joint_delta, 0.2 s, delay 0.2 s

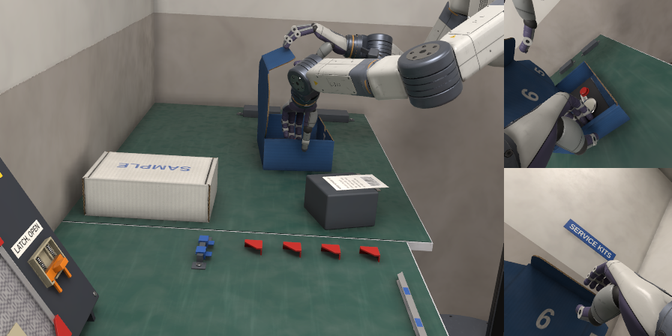R joints 13 29 -43 126 -47 -54 66, 551 -107 267, 84 4 -54, 53 3 84, 40, tips 15 19 124, 21 73 125, 4 74 125, -13 76 122, -27 78 109. L joints 59 33 -80 87 91 -49 -44, 515 34 73, 0 -5 -100, -6 100 -5, 24, tips 15 -26 125, 21 -66 125, 4 -64 125, -13 -65 121, -27 -68 110. Torso joints 772. Camera 615 1524 520, 2 -94 -33, -100 -3 5

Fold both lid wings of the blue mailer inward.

R499500501498497502503501t500500500i500501500m500501500r500500500l500500500 L540516505539510474539518t500509500i500491500m500489500r500489500l500490500
